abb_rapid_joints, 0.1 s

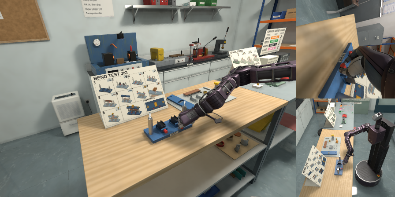R joints 76 16 -95 90 30 -58 24, 582 57 37, 47 -30 -83, 54 84 0, 4, tips 13 27 104, 13 50 105, 5 38 53, -9 36 47, -18 36 42. Torso joints 654. Base. Camera 427 623 472, 46 -78 -43, -87 -48 -6
MoveAbsJ [75.6,16.0,-94.6,90.0,30.0,-58.4,23.7], vmax, fine, tool0;
g_MoveTo 4.4;
Set_thumb [12.9,26.8,104.3];
Set_index [13.1,49.9,105.2];
Set_middle [5.1,37.7,52.9];
Set_ring [-8.6,36.1,46.9];
Set_little [-18.3,35.6,42.5];
Set_torso [654.4];
Set_base [0.0,0.0,0.0];

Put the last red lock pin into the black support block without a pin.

MoveAbsJ [75.7,16.4,-94.5,88.3,30.8,-56.6,22.3], vmax, fine, tool0;
g_MoveTo 0.0;
Set_thumb [13.9,40.4,99.4];
Set_index [15.3,36.9,100.2];
Set_middle [5.0,37.2,53.5];
Set_ring [-8.9,35.5,46.8];
Set_little [-17.9,35.6,42.4];
